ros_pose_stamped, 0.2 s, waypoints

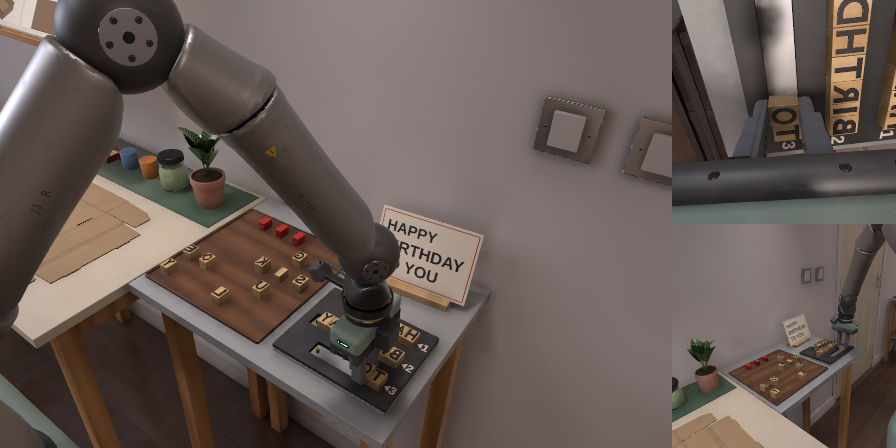R 473 -222 36, 6 0 -100, 100 -1 6, 25. Base. Camera 15 -483 645, 68 48 -56, 58 -81 2
pose: {position: {x: 0.4731, y: -0.2220, z: 0.0357}, orientation: {x: 0.710, y: 0.704, z: 0.021, w: 0.019}}
gripper: {position: 0.0249}
base: {forward: 0.0000, left: 0.0000, turn_left: 0.000}

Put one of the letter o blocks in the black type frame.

pose: {position: {x: 0.4747, y: -0.2219, z: 0.0317}, orientation: {x: 0.710, y: 0.704, z: 0.002, w: 0.002}}
gripper: {position: 0.0379}
base: {forward: 0.0000, left: -0.0002, turn_left: 0.000}
